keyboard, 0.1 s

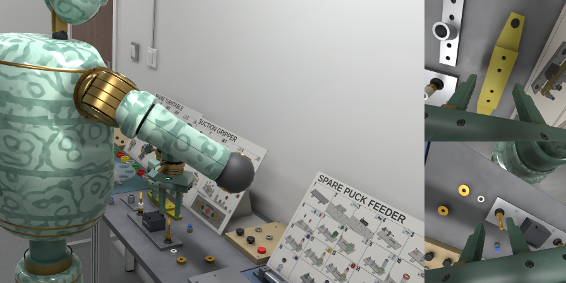R -76 620 1313, 0 100 1, -95 0 30, 35. L -117 690 1600, -1 100 0, 81 1 58, 60. Base. Camera 741, 2 30 96, 100 -7 0

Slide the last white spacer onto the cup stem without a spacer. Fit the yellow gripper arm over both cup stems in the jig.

R> d5 f21 s9 q2 L> f1
